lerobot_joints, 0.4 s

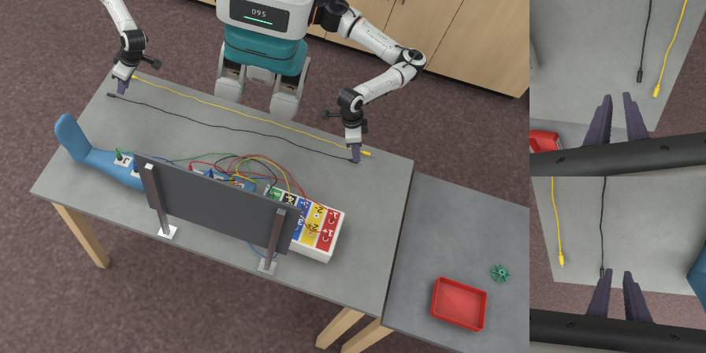R joints 114 61 -109 106 -92 100 -43, 441 -390 131, 1 -31 -95, 100 -7 4, 19. L joints 85 69 -77 107 -107 107 -46, 443 441 113, 6 33 -94, -98 -16 -12, 19. Torso joints 315. Base. Camera 1360 262 1449, -48 -6 -87, -26 96 8
{"right_j1.pos": 113.9, "right_j2.pos": 60.7, "right_j3.pos": -109.4, "right_j4.pos": 106.4, "right_j5.pos": -92.4, "right_j6.pos": 100.2, "right_j7.pos": -43.3, "right_grip.pos": 15, "left_j1.pos": 84.8, "left_j2.pos": 68.6, "left_j3.pos": -76.7, "left_j4.pos": 106.5, "left_j5.pos": -107.3, "left_j6.pos": 107.0, "left_j7.pos": -45.8, "left_grip.pos": 15, "t1.pos": 314.6, "forward.pos": 0.0, "left.pos": 0.0, "turn_left.pos": 0.0}

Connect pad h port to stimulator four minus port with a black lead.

{"right_j1.pos": 107.8, "right_j2.pos": 64.0, "right_j3.pos": -118.5, "right_j4.pos": 114.0, "right_j5.pos": -109.4, "right_j6.pos": 101.1, "right_j7.pos": -39.8, "right_grip.pos": 15, "left_j1.pos": 82.8, "left_j2.pos": 64.8, "left_j3.pos": -88.8, "left_j4.pos": 115.6, "left_j5.pos": -117.0, "left_j6.pos": 111.7, "left_j7.pos": -39.7, "left_grip.pos": 15, "t1.pos": 313.7, "forward.pos": 0.1, "left.pos": 0.0, "turn_left.pos": 0.0}
